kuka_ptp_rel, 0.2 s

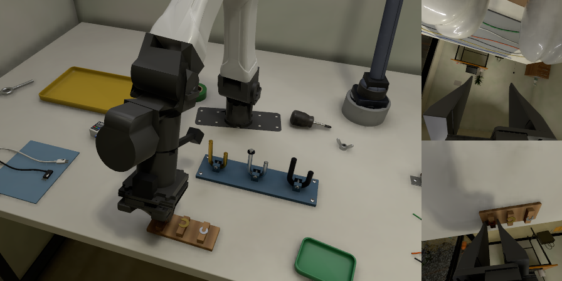R joints -21 8 118 35 87 -10, 367 -414 26, 33 -6 -94, 17 99 0, 21. L joints -9 -39 151 7 73 -5, 353 304 119, 87 -14 -47, 13 99 -6, 75. Camera 710 -309 503, -75 -6 -66, -10 99 2

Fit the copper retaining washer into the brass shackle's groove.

R: PTP_REL {A1 0.03, A2 0.00, A3 0.26, A4 -0.26, A5 0.01, A6 0.01}
R: GRIP(18.9)
